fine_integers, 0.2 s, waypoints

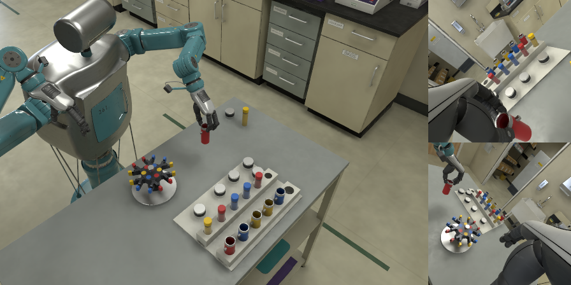R 299 -314 322, 0 0 -100, 100 -1 0, 96, tips 15 -12 123, 21 106 124, 4 106 125. L 581 7 162, 0 0 -100, -94 34 0, 24, tips 15 -27 124, 21 -66 125, 4 -65 125. Base. Camera 1006 -844 1016, -29 65 -70, 91 42 1
29918,-31372,32231,22293,22079,2,9600,1501,-1206,12306,2122,10567,12424,404,10635,12532,58133,730,16189,-18031,25701,-39,2394,1526,-2688,12392,2105,-6616,12534,363,-6548,12511,0,0,0

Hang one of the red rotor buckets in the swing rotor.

29942,-31364,32179,22298,22083,-9,9600,1500,-1198,12309,2123,10560,12426,403,10630,12534,54966,-3384,17274,-18034,25707,-29,917,1725,-4291,11992,2045,-5352,12168,422,-6097,12286,-6,-1,0
